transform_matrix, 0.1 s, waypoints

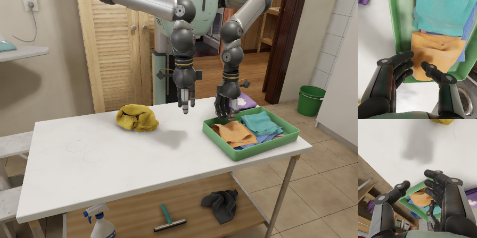R 606 -238 949, 4 7 -100, -89 46 0, 30, tips 0 -25 145, 23 23 146, 0 23 147, -23 23 147. L 614 -60 877, 10 -1 -100, 99 3 10, 15, tips 0 17 145, 23 -16 147, 0 -16 147, -23 -16 147. Base. Camera 1327 -592 1374, -78 36 -51, 40 92 3
right matrix: -0.456 -0.889 0.042 0.606 -0.886 0.458 0.072 -0.238 -0.083 -0.004 -0.997 0.949; gripper: 0.030; thumb: 0.000 -0.025 0.145; index: 0.023 0.023 0.146; middle: 0.000 0.023 0.147; ring: -0.023 0.023 0.147
left matrix: -0.026 0.995 0.099 0.614 1.000 0.027 -0.006 -0.060 -0.009 0.099 -0.995 0.877; gripper: 0.015; thumb: 0.000 0.017 0.145; index: 0.023 -0.016 0.147; middle: 0.000 -0.016 0.147; ring: -0.023 -0.016 0.147
base: 0.000 0.000 0.000

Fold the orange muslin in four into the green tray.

right matrix: -0.446 -0.894 0.043 0.606 -0.890 0.448 0.085 -0.238 -0.095 -0.001 -0.995 0.949; index: 0.023 0.024 0.147; middle: 0.000 0.023 0.146; ring: -0.023 0.023 0.146
left matrix: -0.025 0.994 0.111 0.602 1.000 0.026 -0.006 -0.060 -0.009 0.111 -0.994 0.884; gripper: 0.020; thumb: 0.000 0.021 0.145; index: 0.023 -0.018 0.147; middle: 0.000 -0.018 0.147; ring: -0.023 -0.018 0.147
